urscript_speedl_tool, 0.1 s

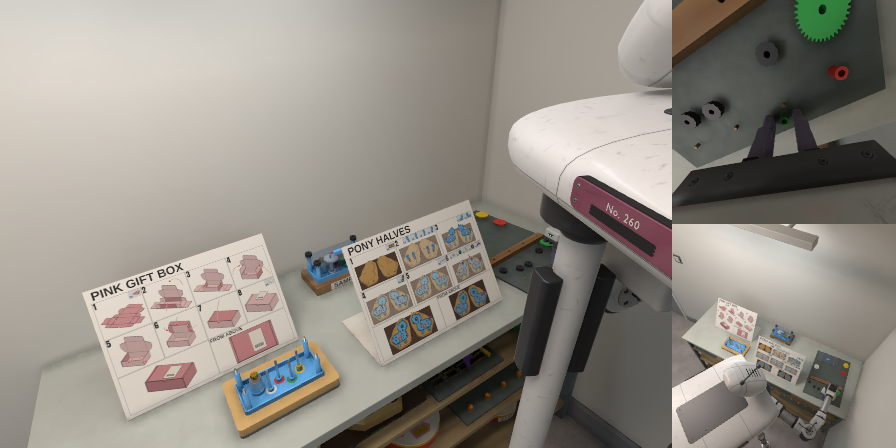R 636 706 981, 0 100 0, 95 0 32, 25. Base. Camera 730, -4 46 89, 100 9 0

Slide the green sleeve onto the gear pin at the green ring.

speedl(in_tool([0.000, 0.000, 0.000, 0.00, 0.00, 0.00]), a=5)
rq_move(254)
set_base([0.000, 0.000, 0.00])
